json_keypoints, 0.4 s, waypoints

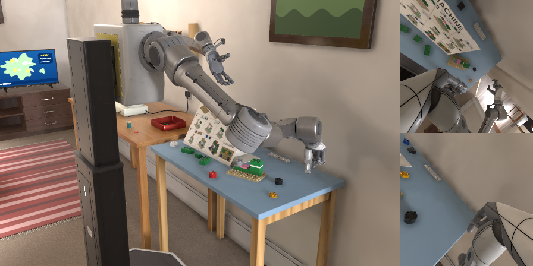R 572 -460 111, 1 0 -100, 94 33 1, 29, tips 15 19 122, 17 81 124, 7 47 80, -11 44 71. L 506 -22 461, -10 -100 -2, -5 -1 100, 104, tips 9 10 133, 25 -112 135, 6 -113 135, -11 -113 131. Base. Camera -512 -1299 687, 53 79 -31, 83 -56 -1
{"right": {"points": [570.8, -460.1, 230.9, 548.9, -467.8, 110.7, 594.7, -451.8, 111.1], "thumb": [14.6, 19.4, 122.2], "index": [16.9, 81.2, 123.7], "middle": [6.9, 47.1, 80.3], "ring": [-10.7, 43.7, 71.0]}, "left": {"points": [517.4, 97.6, 462.3, 502.5, -22.4, 522.3, 509.1, -21.2, 398.7], "thumb": [8.8, 10.0, 133.1], "index": [24.9, -112.4, 134.9], "middle": [6.5, -112.6, 135.3], "ring": [-11.4, -113.2, 131.3]}, "base": [0.0, 0.0, 0.000]}

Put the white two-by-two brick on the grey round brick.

{"right": {"points": [570.8, -460.0, 231.0, 548.5, -467.9, 110.8, 594.9, -451.7, 111.2], "thumb": [14.5, 19.3, 122.2], "index": [16.9, 81.1, 123.8], "middle": [6.9, 47.0, 79.7], "ring": [-10.7, 43.5, 70.9]}, "left": {"points": [455.1, 138.4, 391.8, 582.4, 97.2, 410.0, 504.5, 18.2, 355.2], "thumb": [8.8, 9.9, 133.1], "index": [24.9, -112.5, 134.8], "ring": [-11.4, -113.3, 131.3]}, "base": [0.1, 0.0, 0.000]}
